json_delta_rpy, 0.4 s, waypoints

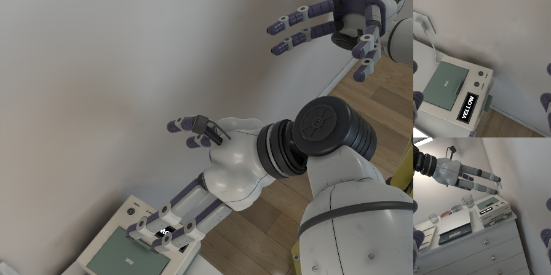R 442 100 333, 23 97 -11, 91 -25 -32, 202, tips 29 -117 235, 29 116 235, -29 116 235, -29 -116 235. L 530 538 273, 69 26 -67, 36 -93 0, 202, tips 29 117 235, 29 -117 235, -29 -116 235, -29 117 234. Camera 270 793 901, 33 -49 -80, -83 -56 0

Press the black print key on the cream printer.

{"done": true}
